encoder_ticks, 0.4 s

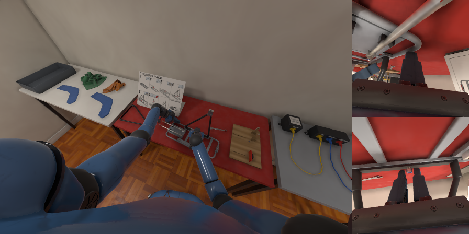R joints -25 5 91 -28 -56 39, 595 -68 37, 74 -8 -67, 11 99 0, 16. L joints 3 39 38 46 -75 -94, 668 89 28, 13 -69 -71, 98 18 1, 0. Torso joints 645. Base. Camera 102 11 805, 61 10 -78, 17 -99 0
1761,2107,3078,1733,1411,2490,16,2080,2497,2477,2570,1190,980,0,645,0,0,2048

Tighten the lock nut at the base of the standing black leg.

1865,2076,3116,2045,1499,2048,0,2079,2504,2456,2567,1202,973,0,645,0,0,2048
